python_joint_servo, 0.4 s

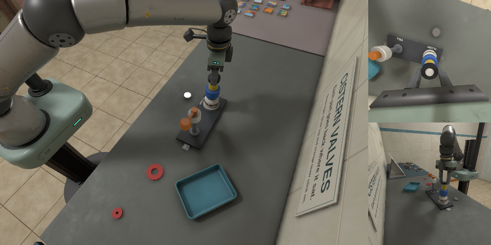R joints -27 53 32 59 -26 74 -145, 537 446 166, 0 0 -100, -34 94 0, 41. Torso joints 525. Camera 712 -33 646, -30 46 -83, 87 49 -4
arm.servo_j([-0.471, 0.931, 0.551, 1.031, -0.452, 1.288, -2.534])
arm.gripper.move(0.041)
torso.move(0.525)

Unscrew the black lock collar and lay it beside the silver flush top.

arm.servo_j([-0.479, 0.912, 0.548, 1.001, -0.438, 1.332, -2.500])
arm.gripper.move(0.031)
